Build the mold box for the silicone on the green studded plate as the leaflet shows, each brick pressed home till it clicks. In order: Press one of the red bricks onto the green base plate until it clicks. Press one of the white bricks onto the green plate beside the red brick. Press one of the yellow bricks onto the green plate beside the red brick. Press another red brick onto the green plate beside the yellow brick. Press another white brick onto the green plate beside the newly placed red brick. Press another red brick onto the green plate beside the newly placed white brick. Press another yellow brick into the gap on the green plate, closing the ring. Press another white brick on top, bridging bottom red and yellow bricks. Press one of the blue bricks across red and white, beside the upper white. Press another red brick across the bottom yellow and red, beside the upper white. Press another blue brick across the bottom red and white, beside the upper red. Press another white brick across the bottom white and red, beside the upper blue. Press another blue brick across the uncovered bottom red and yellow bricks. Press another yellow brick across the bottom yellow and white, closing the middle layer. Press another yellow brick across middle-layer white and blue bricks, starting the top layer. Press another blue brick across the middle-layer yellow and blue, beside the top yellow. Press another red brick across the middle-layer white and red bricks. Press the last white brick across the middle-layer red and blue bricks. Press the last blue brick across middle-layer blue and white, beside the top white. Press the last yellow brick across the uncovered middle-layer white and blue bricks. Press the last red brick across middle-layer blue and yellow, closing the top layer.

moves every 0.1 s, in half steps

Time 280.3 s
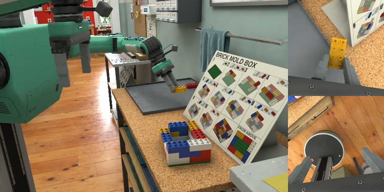C520 R459539396500600500481500402110e411503319 L532587517547585475449502414031e462549612

L475488387503530505500
L479488386501530504500
L481490384501530504500
L483490387501528502500e573504415
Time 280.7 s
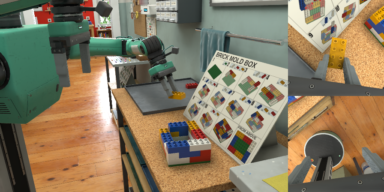C520 R459539396500600500481500402110e411503319 L528586496539586468434502425031e478553598

L483490387501528502500
L483492387503528503500
L483494387503530503500
L483496387501530502500
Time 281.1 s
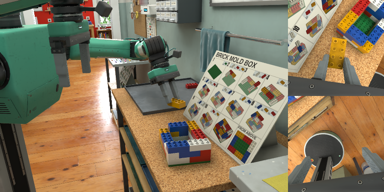C520 R459539396500600500481500402110e411503319 L525584472529588463420502441031e491553579

L481498388501528502500
L478498389503528503500e540498397
L476500399504528501500e532494405
L475500409502528500500e524498413
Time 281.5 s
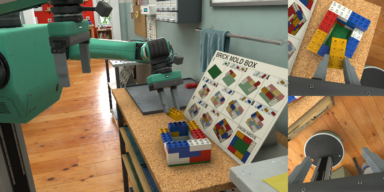C520 R459539396500600500481500402110e411502319 L522584448519590460409501459031e500553558

L477502426502528500500e516502426
L480504441501528502500e511502439
L481506460501526502500
L486508472502522500500
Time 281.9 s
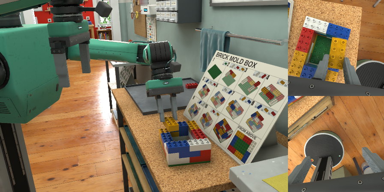C520 R459539396500600500481500402110e411502319 L517586432508591459402500480031e503553545

L490508483502516500500
L494508492502510500500
L496508499
L498508501
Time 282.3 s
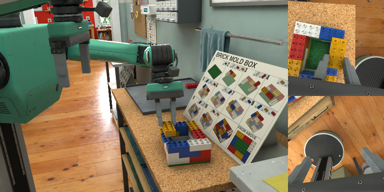C520 R459539396500600500481500402110e411503319 L516588429504591460401500489031e503554542

L498508501
L500506502
L500504502
hold
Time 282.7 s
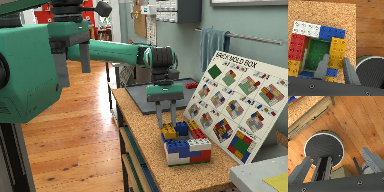C520 R459539396500600500481500402110e411503319 L516590429504591460401500489031e503555542

L497500503
hold
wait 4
L499498504
hold
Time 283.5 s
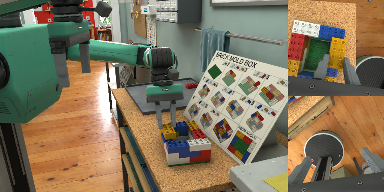C520 R459539396500600500481500402110e411503319 L516590429505591460401500489031e503555542

L499498504
hold
hold
L499508504500502498500
L500518506
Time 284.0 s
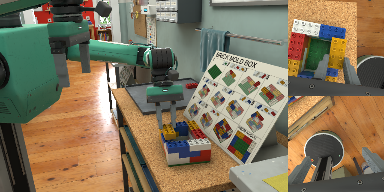C520 R459539396500600500481500402110e411503319 L516591430505592460401501489031e503556543

L501524504
L500522500
L498518500
L498514501
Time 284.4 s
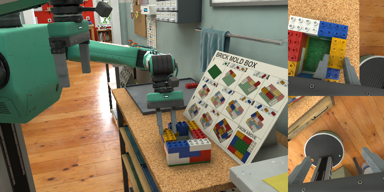C520 R459539396500600500481500402110e411503319 L516596429505592460401501489031e502558543

L499516504
L499522504502500499500
L499530504506500500500
L499538504508500502500
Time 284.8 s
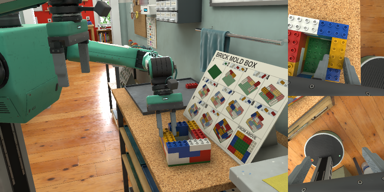C520 R459539396500600500481500402110e411502319 L516597429506591460401502489031e502560543

L499536504
L499534504
L499520504504500501500
L499506504502500500500
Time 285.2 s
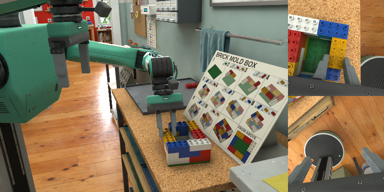C520 R459539396500600500481500402110e411503319 L516597429505591460401501489031e502560543

L499504504500500500500
hold
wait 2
L500498502
hold
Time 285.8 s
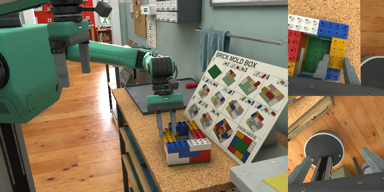C520 R459539396500600500481500402110e411503319 L516597429505591460401501490031e502560543

hold
hold
L498498501500500500514
hold
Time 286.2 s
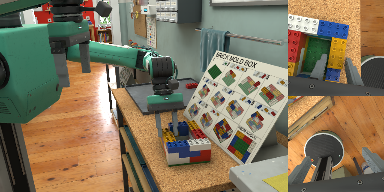C520 R459539396500600500481500402110e411503319 L516597429505591460401501490045e502560543

hold
hold
hold
L499486504
L499470504
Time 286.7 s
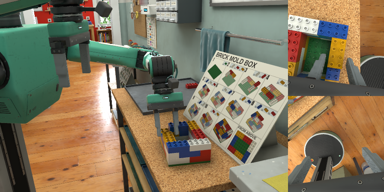C520 R459539396500600500481500402110e411503319 L516597429505591460401501490045e502559543

L500456508
L501452513500498500500
L509456531500490500500
L514466551498484501500
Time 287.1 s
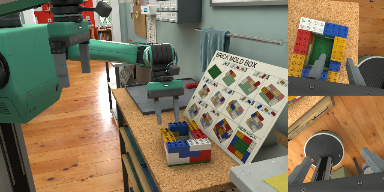C520 R459539396500600500481500402110e411503319 L518587434507591460401501485045e502555545

L519478573496478499500
L521486588496474499500
L522492600496472499500e475496593
L521496606496472499500
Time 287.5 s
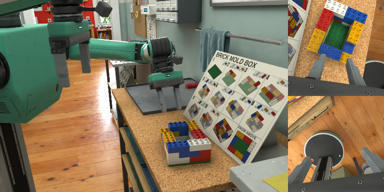C520 R459539396500600500481500402110e411503319 L522584453515590459406501467045e499554562

L520498610496470499500
L519498612496470499500
L518498612496472499500
L516500611497472497500
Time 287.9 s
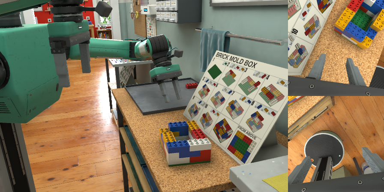C520 R459539396500600500481500402110e411503319 L526584476525588461415501448045e489554583

L515498613497472497500
L515498613499472498500e438486582
L516498611499470498500e435484579
L518498612497470497500e433482570
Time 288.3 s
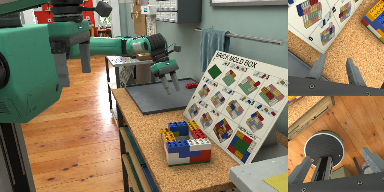C520 R459539396500600500481500402110e411503319 L529584497534587465426501432045e475552601

L518498612497472497500
L519498614499472498500
L521498613499472498500
L524498611499470496500
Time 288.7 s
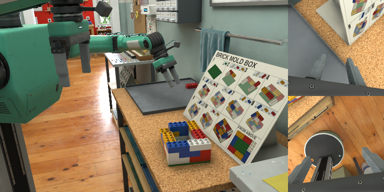C520 R459539396500600500481500402110e411503319 L534584523543586471444501417045e460548614

L526498610499470496500
L528498610499470496500
L533498609499472496500
L537498608499472496500
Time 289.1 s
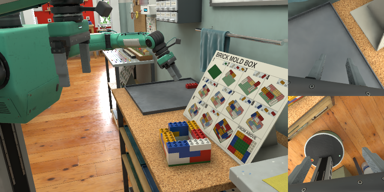C520 R459539396500600500481500402110e411503319 L541584547551584481463501407045e447545621

L542502605499470496500
L544508604499470496500
L549514601499472496500
L552520597499472496500e498498501
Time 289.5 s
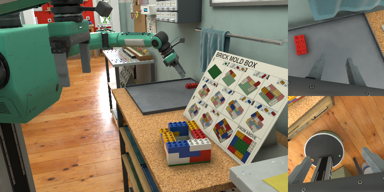C520 R459539396500600500481500402110e411503319 L550585566556582489480501402045e442543624

L553526592501470496500e509502496
L555530584501470494500
L550534570501470494500
L545534559501472494500
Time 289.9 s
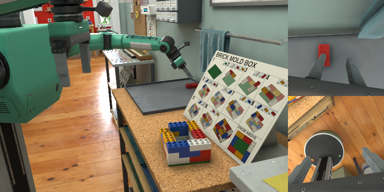C520 R459539396500600500481500402110e411503319 L562593586559581503504501400045e444545623

L538530545501474496500
L531526534501474496500
L519518521501480496500
L509512513501488496500
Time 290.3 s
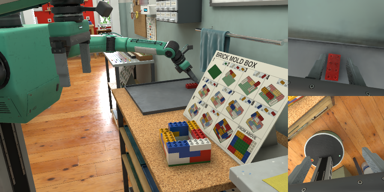C520 R459539396500600500481500402110e411503319 L568599593560579513520501402045e449548620

L503504505500494498500
hold
hold
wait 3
L497496495
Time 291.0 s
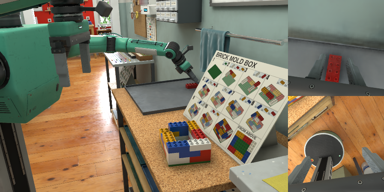C520 R459539396500600500481500402110e411503319 L569599593560579514522501402045e449548620

hold
hold
hold
L500506502498500510500
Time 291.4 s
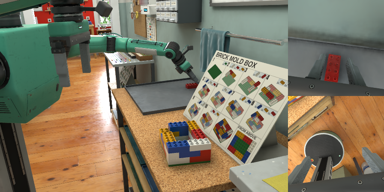C520 R459539396500600500481500402110e411503319 L569599593560579514522501402045e449548620

L499514504495500521500
L500518502493500527500
L498518500493500527500
L499518498495500521500
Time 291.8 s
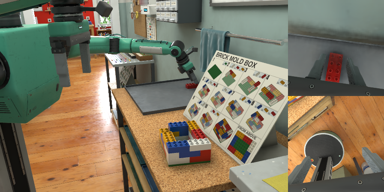C520 R459539396500600500481500402110e411503319 L569603593545589510522500402045e455550617

L499518498497500514500
L496516499
L496514499
L498508501502500500500
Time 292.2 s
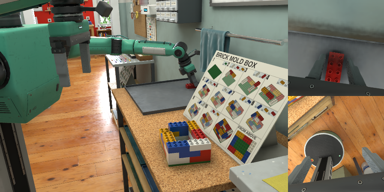C520 R459539396500600500481500402110e411503319 L569607593540591508522500402045e457552615

hold
L498496500
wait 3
L498498500500500500460
L498498500500500500460
L499496498500500500460
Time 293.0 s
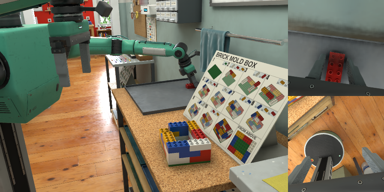C520 R459539396500600500481500402110e411503319 L569608593539591509522500402045e458552615

L499496498
hold
L498498500500500500469
hold
hold
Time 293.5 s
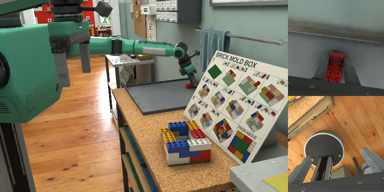C520 R459539396500600500481500402110e411503319 L569607593539592509522500402031e458552615

L498488500501500496500
L498468500503500488500e489484510
L497452497505500479500
L493444488508502469500
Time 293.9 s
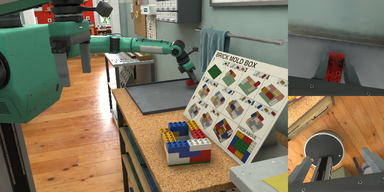C520 R459539396500600500481500402110e411503319 L569601593549586512522501402031e455549617

L484448473505508470500
L476458455502516482500
L468468436501522494500
L461478416500528500500
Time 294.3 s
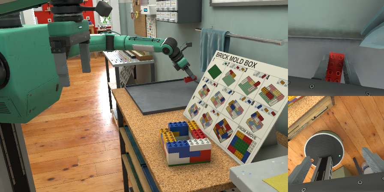C520 R459539396500600500481500402110e411503319 L564593582560580507510501400031e448546621

L454482402499530504500
L452488395499532504500
L451490389499532506500
L454490387499532506500
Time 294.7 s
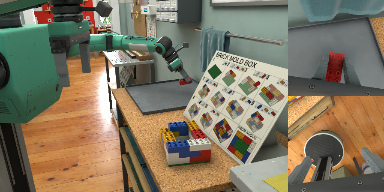C520 R459539396500600500481500402110e411503319 L554591560557582493487501401031e448547621

L456488388501530504500e531504483
L456488386501532504500e536504480
L458486387501532504500
L460486387501532504500
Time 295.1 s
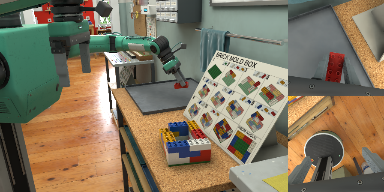C520 R459539396500600500481500402110e411503319 L546589536552584482465501406031e455548617

L463486386501530504500
L463488386501530504500
L463488386501532504500e562508451
L465488386501532504500
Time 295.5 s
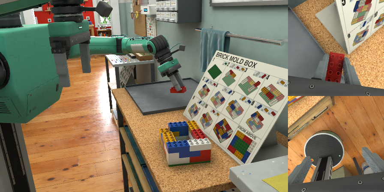C520 R459539396500600500481500402110e411503319 L538586512544585472444501417031e466551609

L464488388501532504500
L464490388503532505500
L465490386503530503500
L465492386503530503500
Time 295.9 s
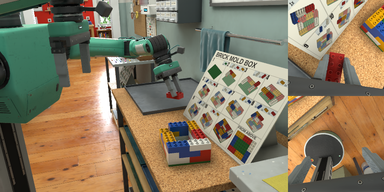C520 R459539396500600500481500402110e411503319 L531585488534587465427501431031e480553595

L464494388501532502500e560502418
L466496388501532502500
L464496390501530502500
L462498389503530503500
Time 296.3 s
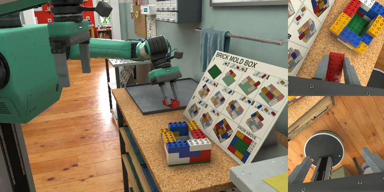C520 R459539396500600500481500402110e411503319 L524584464523589460414500450031e492554578

L464498396504532501500
L468500405504532501500
L470500420504530501500
L473504434504530501500e520496437
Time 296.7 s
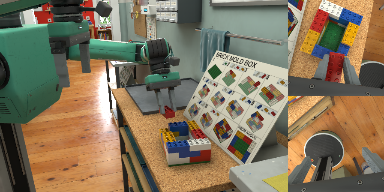C520 R459539396500600500481500402110e411503319 L518585445513590459404501470031e499555559

L479506452502528500500
L484508465502526500500
L489508479501520502500
L493508488502514500500
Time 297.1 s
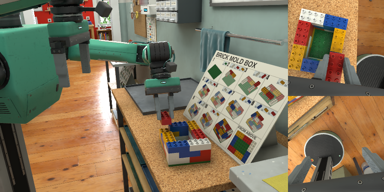C520 R459539396500600500481500402110e411503319 L515587438505591460401500487031e501555551

L495508497
L496508501
L498508501
L498508501
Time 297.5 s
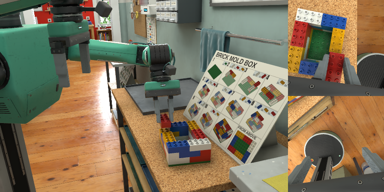C520 R459539396500600500481500402110e411503319 L515589437505591460401500489031e501556550

L498506501
hold
L500500502
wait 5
L499498506
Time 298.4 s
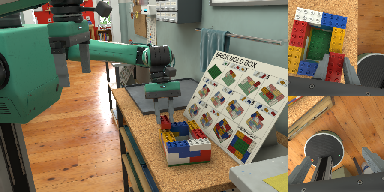C520 R459539396500600500481500402110e411503319 L515590437505591460401500489031e501556550

hold
hold
hold
L499510504500502500500
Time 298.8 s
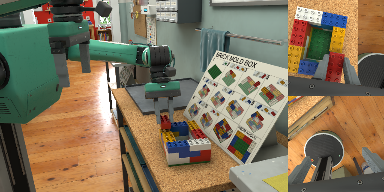C520 R459539396500600500481500402110e411503319 L515590438505591460401500489031e501556551

L499520504
L501524502500500498500
L502520500
L500518500
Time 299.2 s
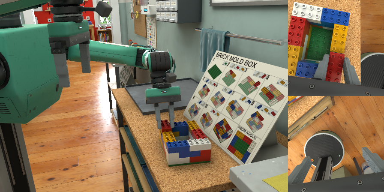C520 R459539396500600500481500402110e411503319 L515595438505592460401501489031e501559551

L500516500
L500518502
L500522502
L498530501
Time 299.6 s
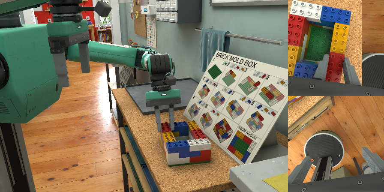C520 R459539396500600500481500402110e411503319 L515597438506591460401502489031e500560551

L498540501500500502500
L498536501
L498534501
L498520501
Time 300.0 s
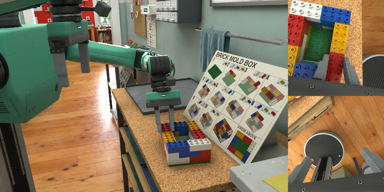C520 R459539396500600500481500402110e411503319 L515597438506590458401502489031e500561552

L497508503506500501500
L497504503
hold
hold
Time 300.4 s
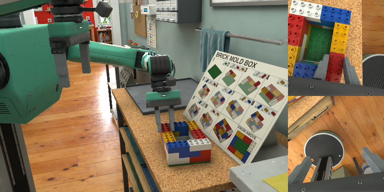C520 R459539396500600500481500402110e411503319 L515597438506591458401501489031e500561552

hold
L498498501500500500500
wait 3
L498498501500500500520
hold
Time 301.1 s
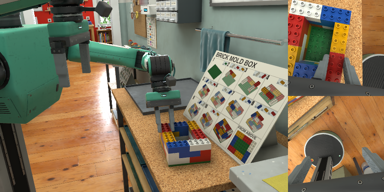C520 R459539396500600500481500402110e411503319 L515597437506591458401501489031e500561552

hold
hold
L500498502
L499484504504500501500
